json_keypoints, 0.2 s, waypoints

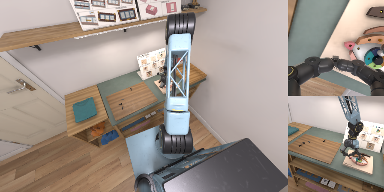R 624 -301 77, 0 0 -100, 52 -85 0, 5, tips 0 -16 158, 30 95 176, 0 12 160, -30 94 176. Camera 9 177 904, 55 -21 -81, -36 -93 0
{"arm": {"points": [624.0, -301.4, 197.1, 617.7, -290.6, 77.2, 630.6, -311.7, 77.1], "thumb": [0.0, -16.0, 157.9], "index": [30.3, 94.6, 175.9], "middle": [0.0, 12.0, 160.2], "ring": [-30.3, 94.0, 176.0]}}

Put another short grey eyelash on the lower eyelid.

{"arm": {"points": [626.0, -364.7, 197.7, 621.3, -356.1, 77.7, 631.6, -373.2, 77.7], "thumb": [0.0, -11.4, 155.6], "index": [30.3, 94.7, 175.8], "middle": [0.0, 4.5, 156.3], "ring": [-30.3, 94.7, 175.9]}}
